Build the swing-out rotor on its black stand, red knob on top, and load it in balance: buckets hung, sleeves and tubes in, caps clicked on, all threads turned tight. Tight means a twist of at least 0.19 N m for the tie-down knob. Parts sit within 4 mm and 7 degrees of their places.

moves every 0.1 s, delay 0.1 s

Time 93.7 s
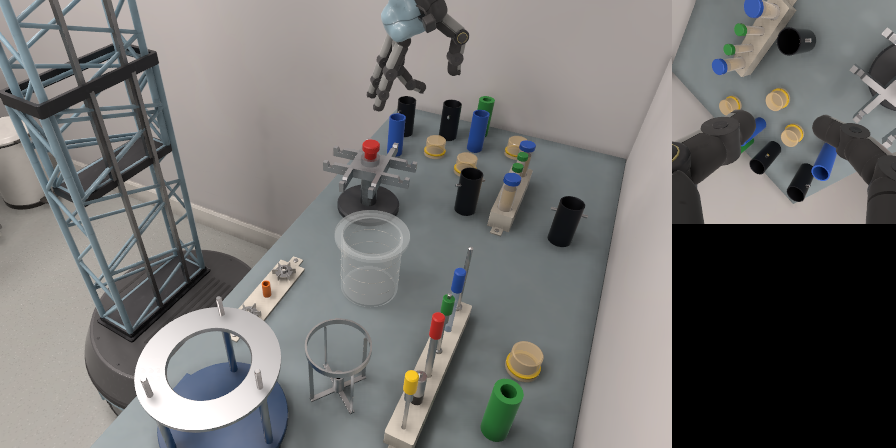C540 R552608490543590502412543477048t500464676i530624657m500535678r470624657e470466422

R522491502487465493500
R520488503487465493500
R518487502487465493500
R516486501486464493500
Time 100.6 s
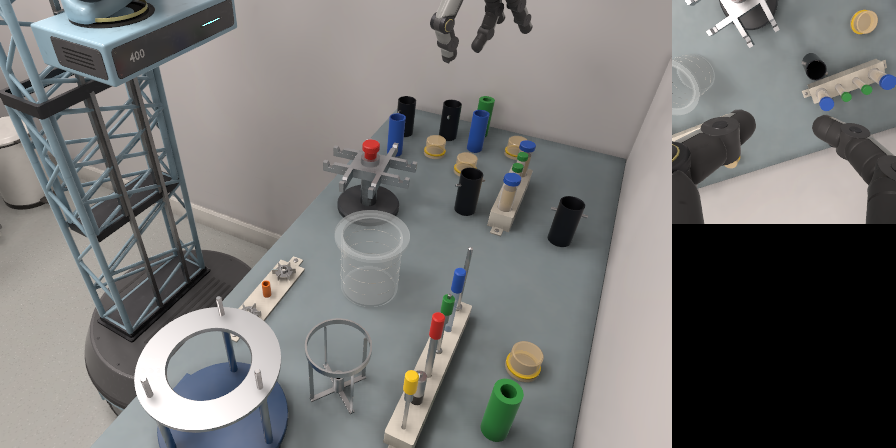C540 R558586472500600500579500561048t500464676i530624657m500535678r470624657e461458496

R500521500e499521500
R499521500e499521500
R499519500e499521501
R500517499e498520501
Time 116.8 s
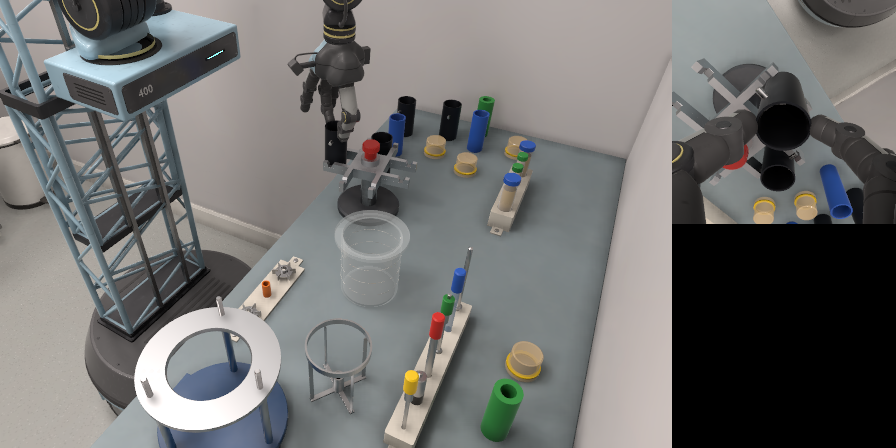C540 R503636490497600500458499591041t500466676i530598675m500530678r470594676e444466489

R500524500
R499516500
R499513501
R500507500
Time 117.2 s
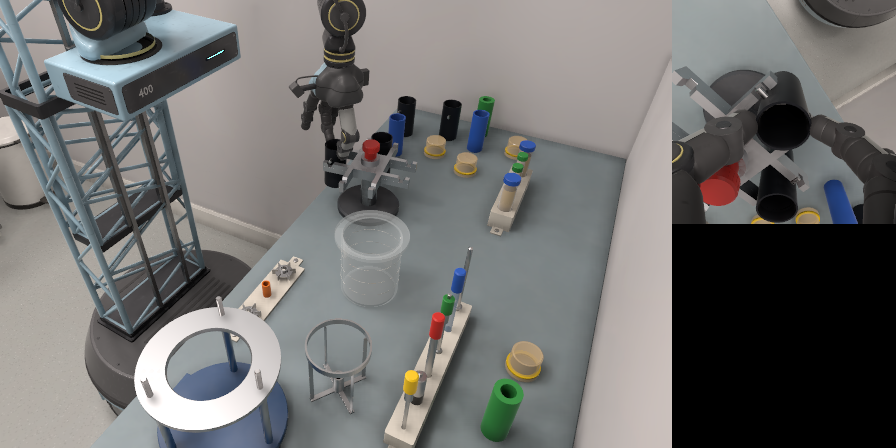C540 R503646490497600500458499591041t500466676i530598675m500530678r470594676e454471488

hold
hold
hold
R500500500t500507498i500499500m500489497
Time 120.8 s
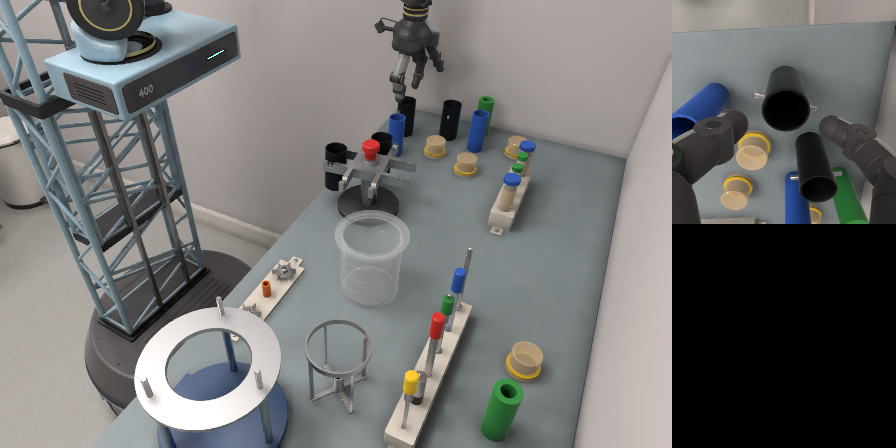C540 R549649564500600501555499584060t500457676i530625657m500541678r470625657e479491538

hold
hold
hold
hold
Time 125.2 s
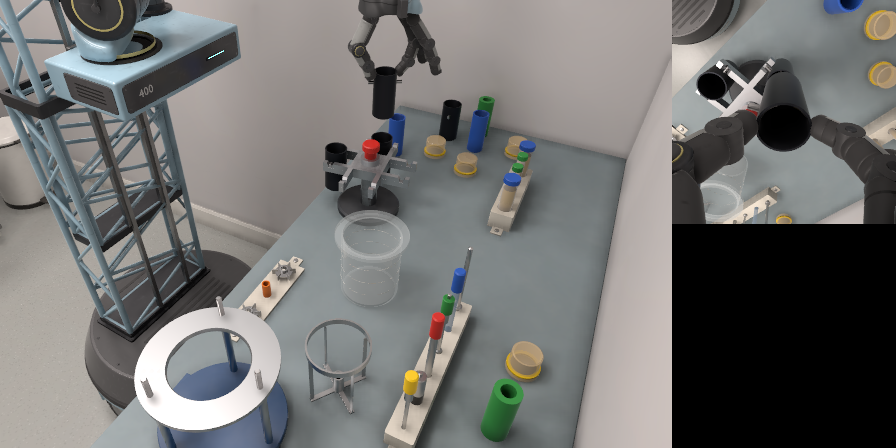C540 R526610498501600501596499527041t500467676i530598675m500531678r470599675e441462512

R481499446500517500500
R481499447499517501500
R482503448499517501500
R484513453499515500500
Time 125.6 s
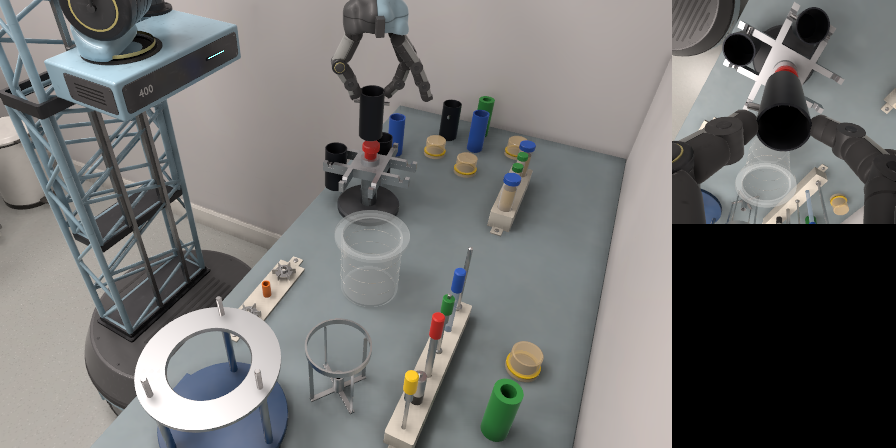C540 R518610476501600501600499502041t500467676i530598675m500531678r470599675e439461506

R486525461500512500500e517508490
R492530477e522510492
R497527490499502500500
R499515498
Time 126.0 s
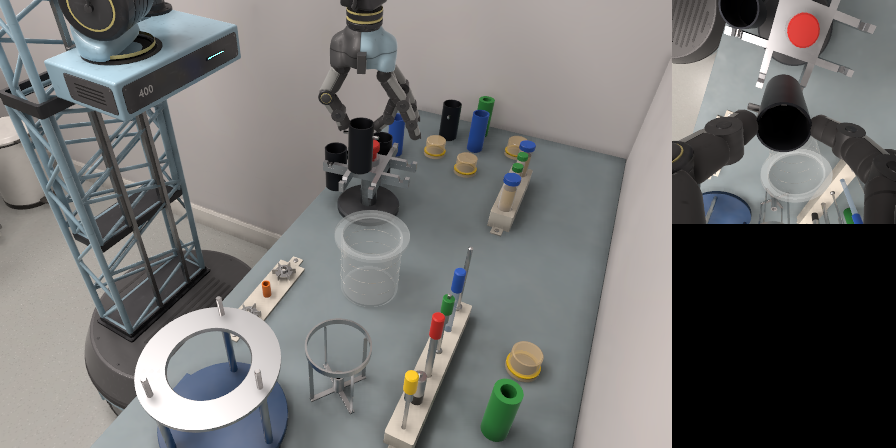C540 R514620465501600501600499491041t500467676i530598675m500531678r470599675e444464503

hold
hold
hold
hold
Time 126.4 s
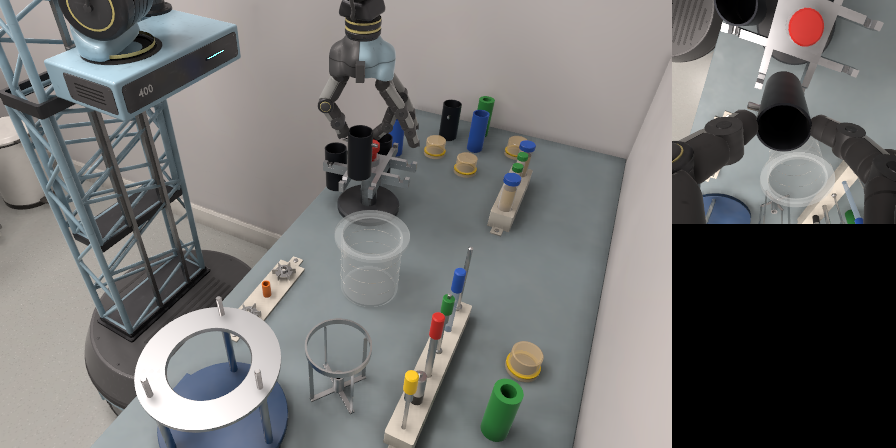C540 R514622465501600500600499491041t500467676i530598675m500531678r470599675e447465502

hold
hold
hold
hold
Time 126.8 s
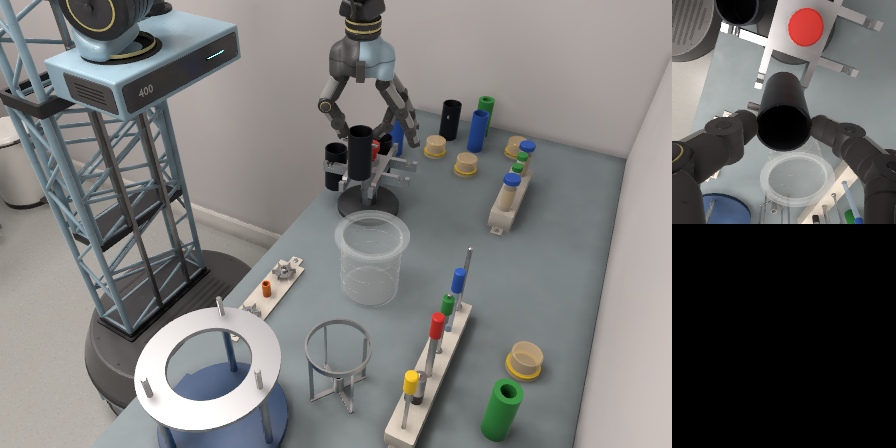C540 R514622465501600500600499491041t500467676i530598675m500531678r470599675e447465502

hold
R499508500
R499516499501500500500
R499521499
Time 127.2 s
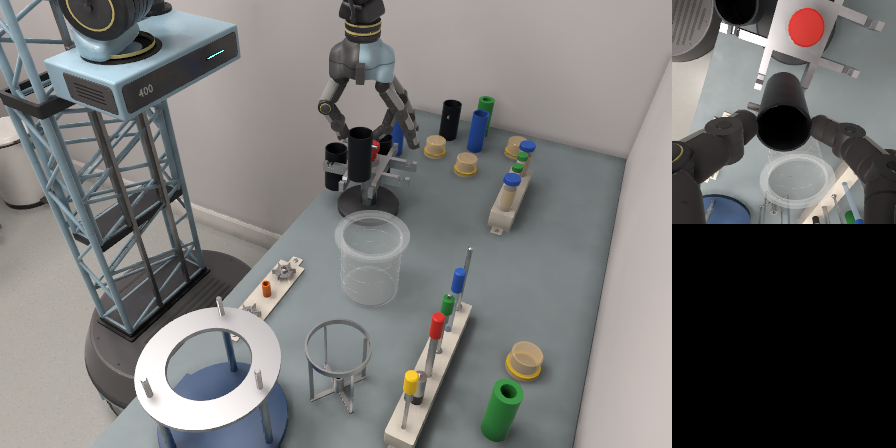C540 R514624465501600500600499491041t500467676i530598675m500531678r470599675e448465502

R499523499
R499529500
R500536500
R500533499
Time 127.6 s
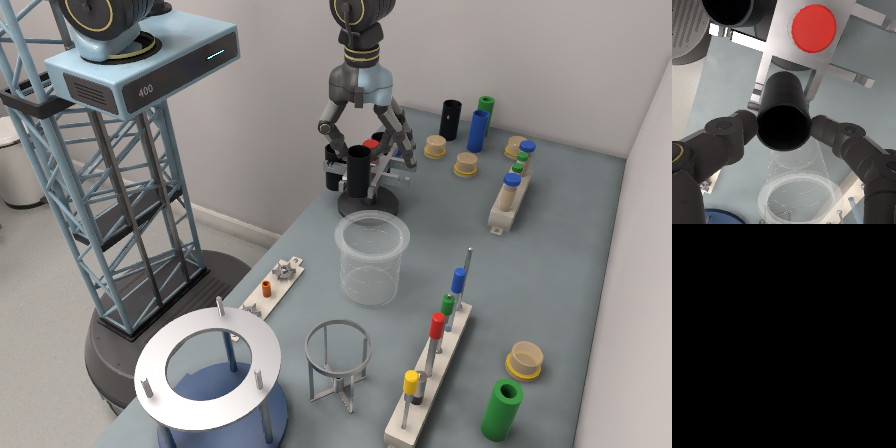C540 R514635465501600501600499491041t500467676i530598675m500531678r470599675e455470499

R500525500
R499517501
R499514500
R500508499
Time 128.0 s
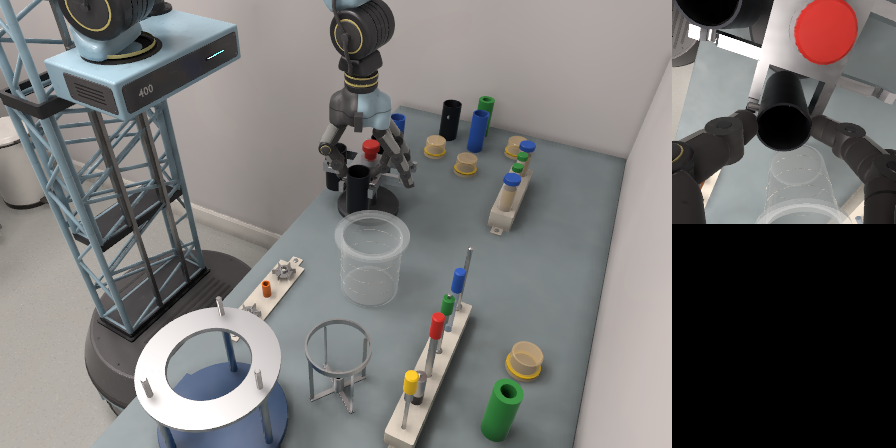C540 R514646465501600501600499491041t500467676i530598675m500531678r470599675e463476495

hold
hold
hold
hold
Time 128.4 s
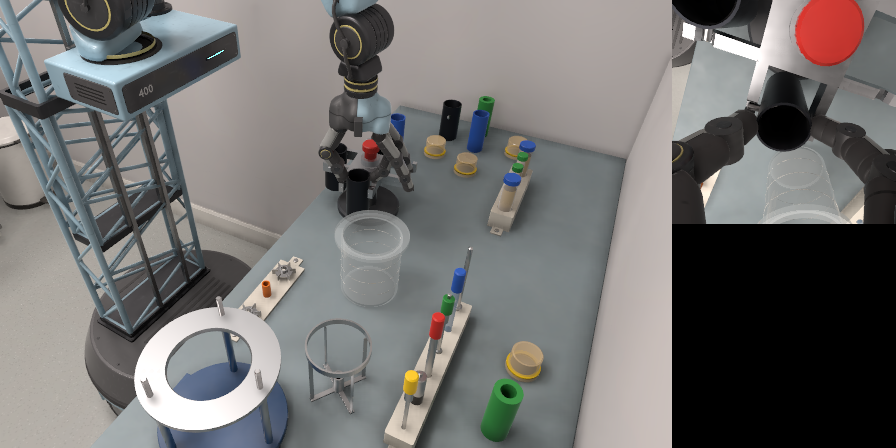C540 R514647464501600501600499491041t500467676i530598675m500531678r470599675e464477494

hold
hold
hold
hold
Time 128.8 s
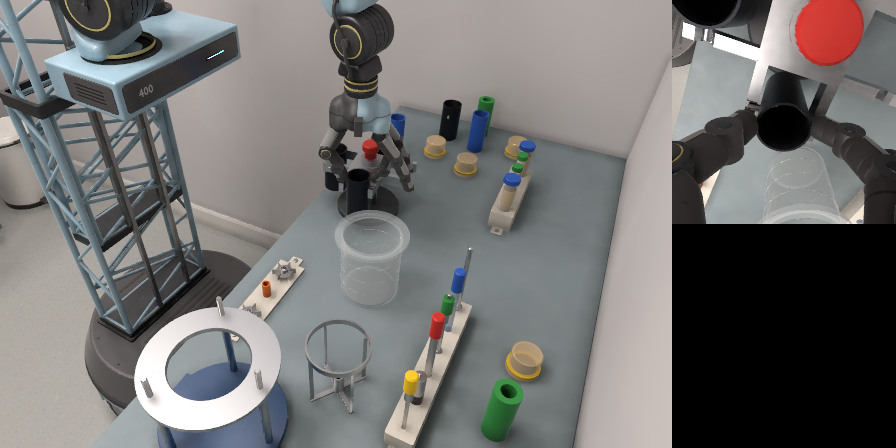C540 R514647464501600501600499491041t500467676i530598675m500531678r470599675e464477494

hold
hold
hold
hold
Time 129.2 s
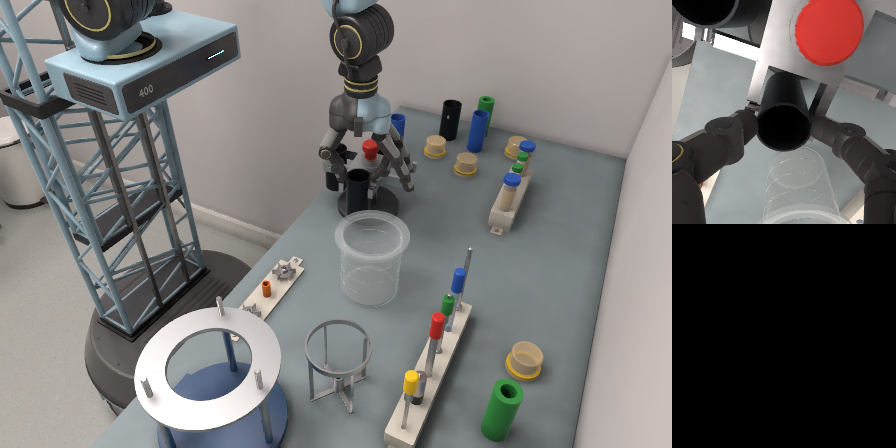C540 R514647464501600501600499491041t500467676i530598675m500531678r470599675e464477494

hold
hold
hold
hold
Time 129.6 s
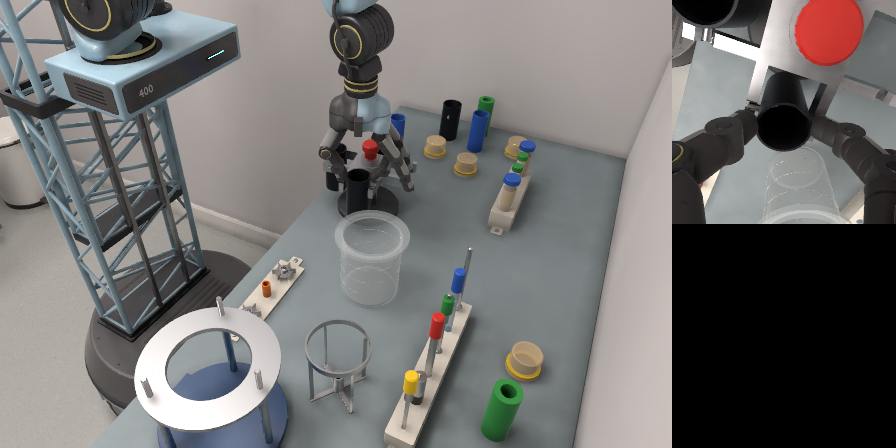C540 R514647464501600501600499491041t500467676i530598675m500531678r470599675e464477494

Rt500506499i500499500m500490498r500499500
R500500500500501500500t500502500i500499500m500498500r500499500
Rt500499500i500501500m500501500r500501500
Ri500501500r500501500
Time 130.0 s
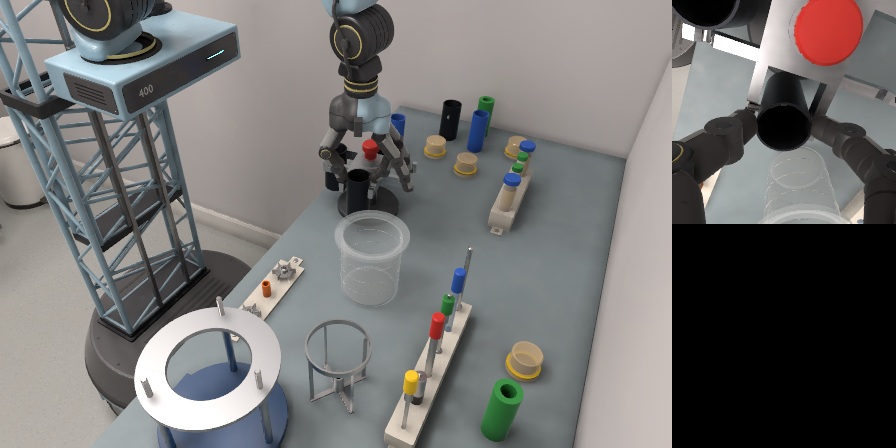C540 R514647464501600501600499490043t500466676i530597675m500532678r470597675e464477494

Rt500499500
R500497500t500499500m500501500
R500486501500502500500t500496500m500503500
R502473503500505500500t500492500i500511494m500508500r500511494
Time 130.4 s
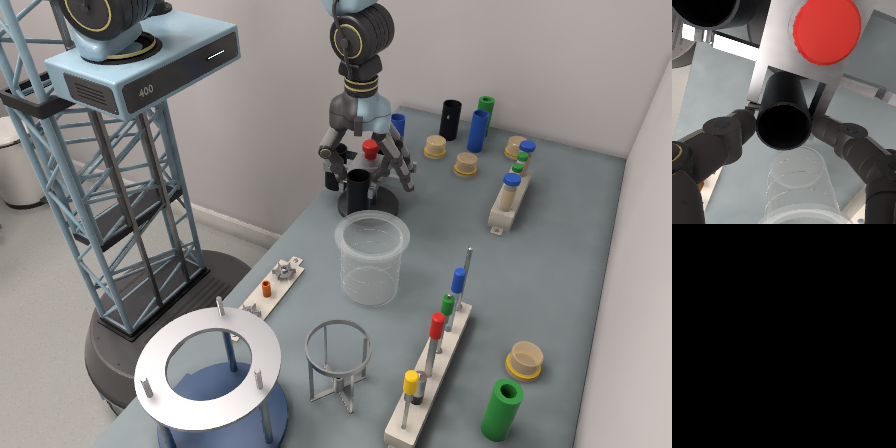C540 R514646465501600501599499490046t500464676i530599675m500533678r470599675e464477494

R508467513500510500500i500518488r500514491
R517468525500516501500t500495500i500518488m500505500r500513491
R524476535500519501500i500514489r500514489
R527484541500519501500i500510492r500515488
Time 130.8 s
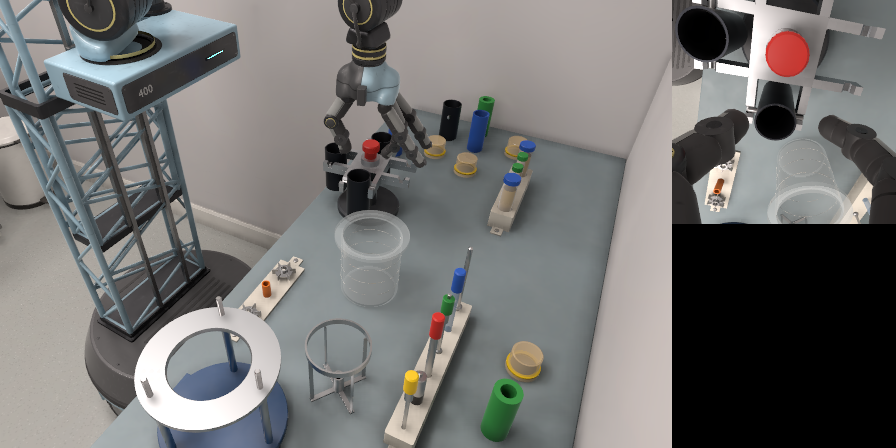C540 R518634471501600501596499473059t500458676i530615665m500540678r470609670e458471502

R528491542500519500500i500507494e507504536
R529495543500519500500e510507536
R530498543500519500500e511509533
R529500543500519500500r500505496
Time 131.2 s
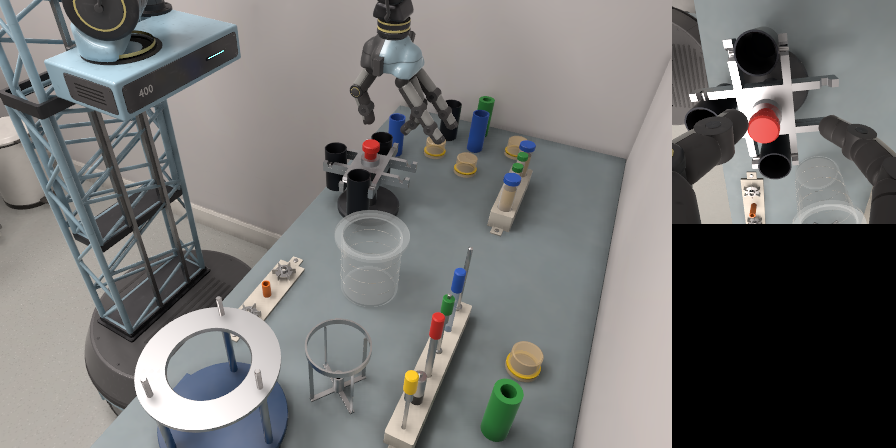C540 R530630489501600500585499448060t500457676i530623658m500540678r470620661e460472517

R528501542500519500500i500501499
R529502543500519500500
R530502543500519500500
R529503543500519500500
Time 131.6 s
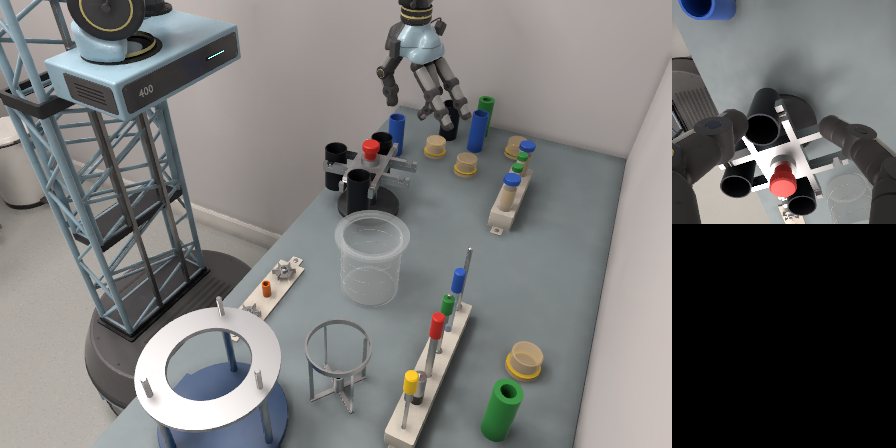C540 R543630507501600500568499426060t500457676i530624657m500540678r470625657e465477530

R529503543500519500500
R529504543500519500500
R529505543500519500500
R529506542500519499500
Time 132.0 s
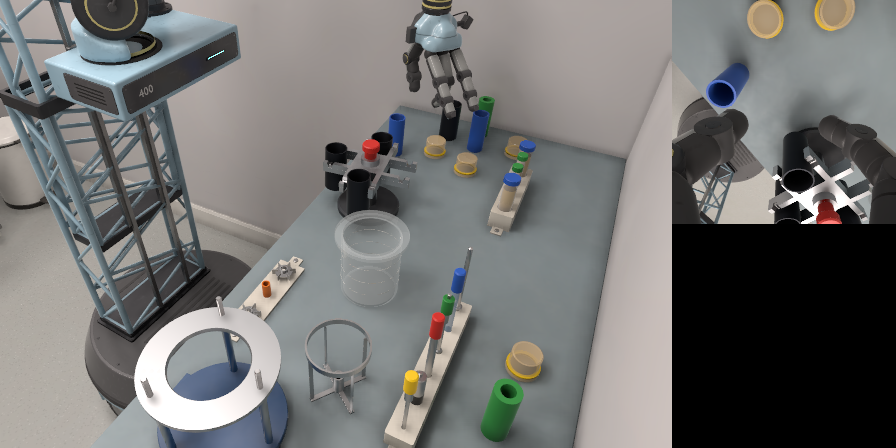C540 R555632524500600500545500411060t500457676i530624657m500540678r470625657e470484543

R529507542500519499500e511524534
R528508542500519500500
R528511542500519500500
R528515540500519499500
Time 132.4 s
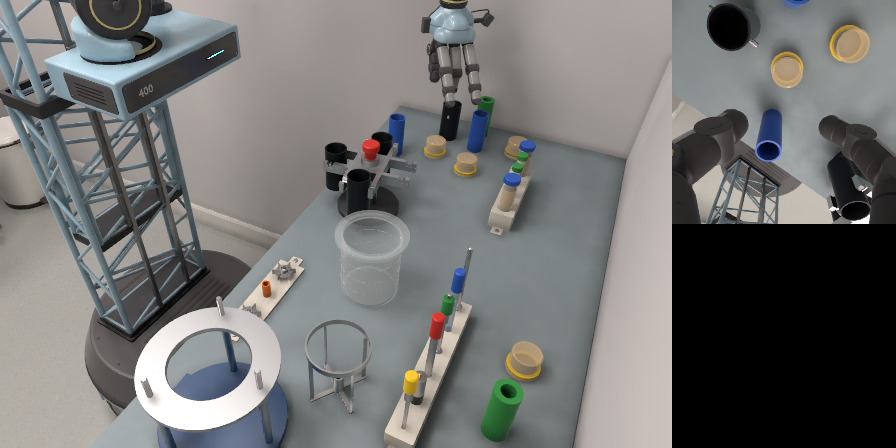C540 R567635542499600499518499402060t500457676i530624657m500540678r470625657e475494556

R526521537500519499500
R523526533500518499500
R516527523500515499500
R508524512501511499500
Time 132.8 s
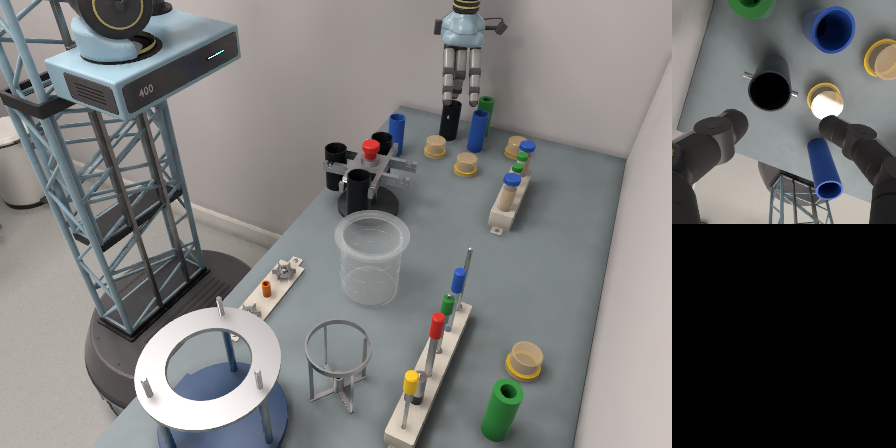C540 R577646558499600499490499401060t500457676i530624657m500540678r470625657e482511569

R502514504501506499500
R500505500
R500500499500500500500
hold
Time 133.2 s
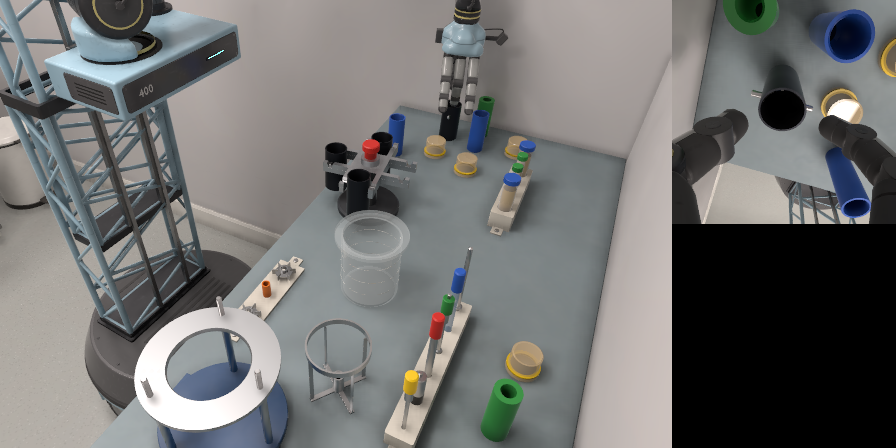C540 R578649559500600499484499401060t500457676i530624657m500540678r470625657e484514570

hold
hold
hold
R500499500
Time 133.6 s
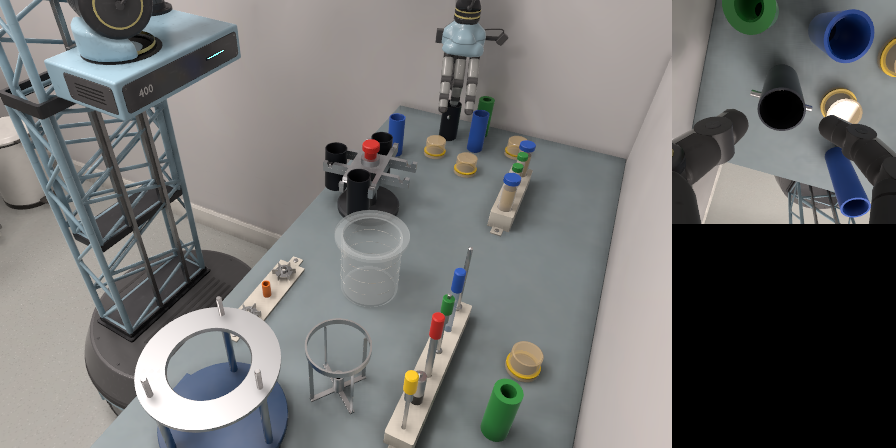C540 R578649559500600499484499401060t500457676i530624657m500540678r470625657e484514570

hold
hold
R499499499
hold
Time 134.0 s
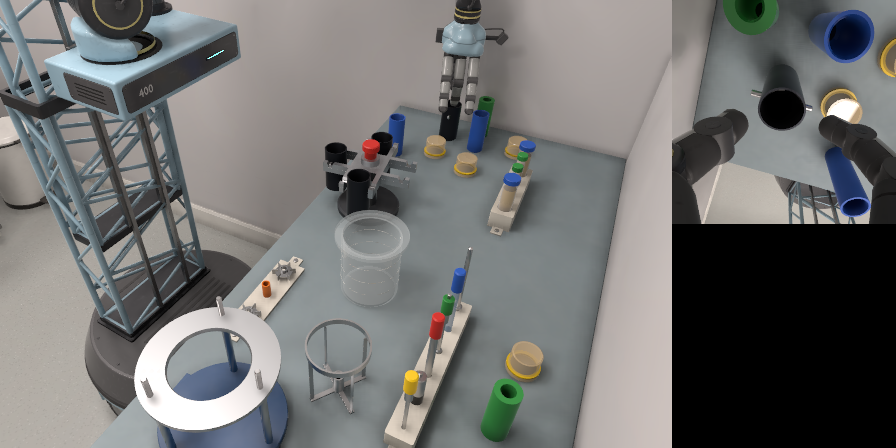C540 R578649559500600499484499401060t500457676i530624657m500540678r470625657e484514570

hold
hold
hold
hold
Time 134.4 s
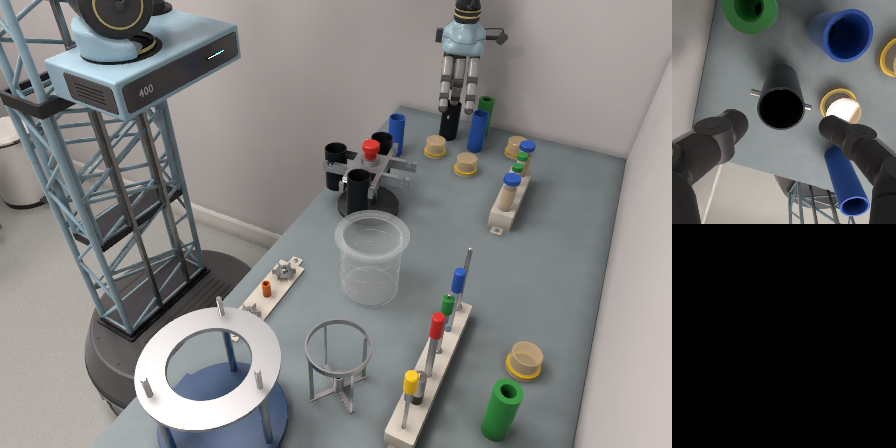C540 R578649559500600499484499401060t500457676i530624657m500540678r470625657e484513570

hold
hold
hold
hold
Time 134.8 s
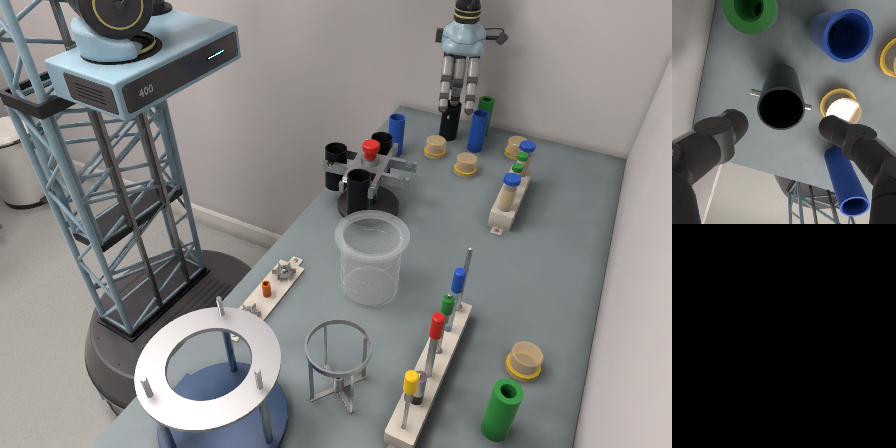C540 R578649559500600499484499401060t500457676i530624657m500540678r470625657e484513570

R502508501500498500500
R503516501500497500500
R502519501
R501515500t500502500m500498500
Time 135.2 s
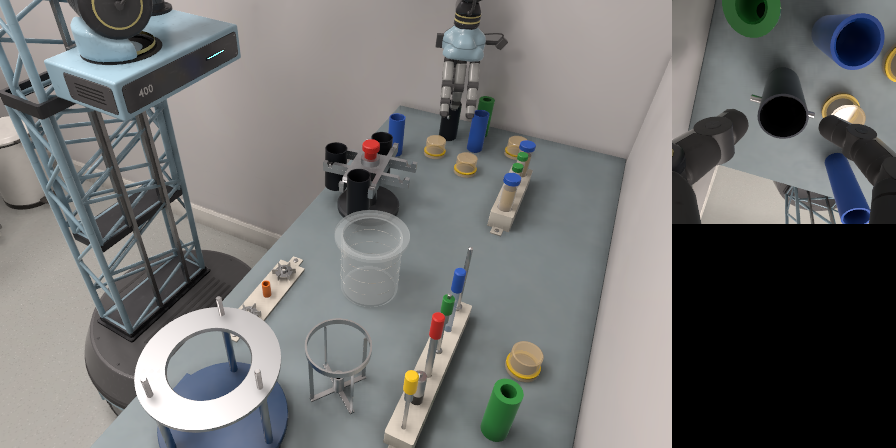C540 R579653559499600499487499401060t500457676i530624657m500540678r470625657e485516570

R499510500t500505500m500495500
R500505500
Rt500505500m500495500
R500500500t500506500m500495500
